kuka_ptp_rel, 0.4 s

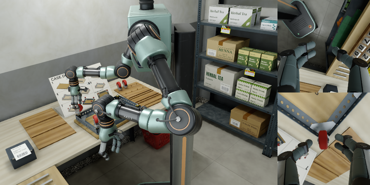R joints 19 2 76 2 -95 -85, 522 -252 136, 0 0 -100, 10 99 0, 52, tips 0 -36 146, 12 34 146, -12 34 146. L joints -37 47 138 35 -90 -89, 236 313 216, 0 0 -100, 53 85 0, 39, tips 0 29 145, 12 -27 146, -12 -27 146. Torso joints 917. Base. Camera 79 1081 895, 3 -89 -46, -100 0 -6

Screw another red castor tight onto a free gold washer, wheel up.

R: PTP_REL {A1 0.23, A2 0.25, A3 -0.34, A4 0.27, A5 0.08, A6 -0.07}
R: GRIP(52.8)
L: PTP_REL {A1 0.26, A2 -0.56, A3 -0.02, A4 -0.24, A5 -0.49, A6 -0.35}
L: GRIP(38.8)
